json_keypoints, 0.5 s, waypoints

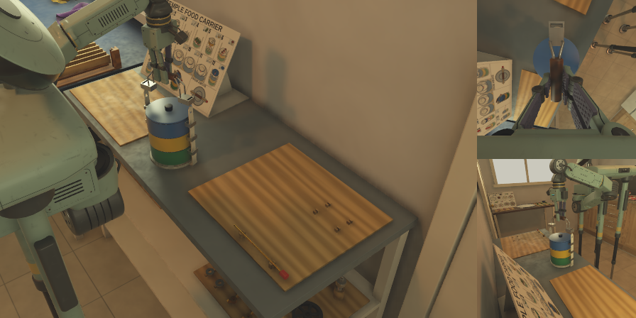R 589 318 1062, 0 -1 -100, -94 -33 0, 19. Base. Camera 36 -776 1742, 46 63 -63, 80 -59 0
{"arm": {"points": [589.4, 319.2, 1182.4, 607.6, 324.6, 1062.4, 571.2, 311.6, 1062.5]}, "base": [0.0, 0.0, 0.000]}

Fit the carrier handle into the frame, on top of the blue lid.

{"arm": {"points": [589.7, 315.6, 1163.0, 604.1, 322.2, 1043.0, 573.2, 311.2, 1043.1]}}
